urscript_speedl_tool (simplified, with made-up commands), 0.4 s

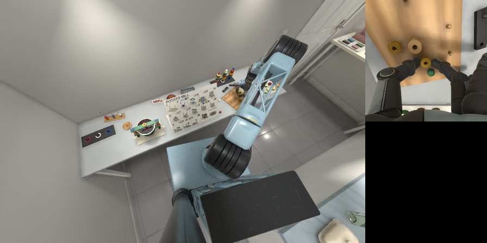R 560 951 793, -2 100 3, -41 -3 91, 23, tips 0 -25 175, 30 123 158, 0 21 177, -30 119 162. Base. Camera 983, 0 89 45, 100 0 0

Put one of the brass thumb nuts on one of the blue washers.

speedl(in_tool([0.000, 0.001, -0.033, 0.00, 0.00, 0.00]), a=5)
rq_move(245)
set_thumb([0.000, 0.014, -0.004])
set_index([0.000, -0.028, 0.022])
set_middle([0.000, -0.015, -0.008])
set_ring([0.000, -0.026, 0.022])
set_base([0.000, 0.000, 0.000])
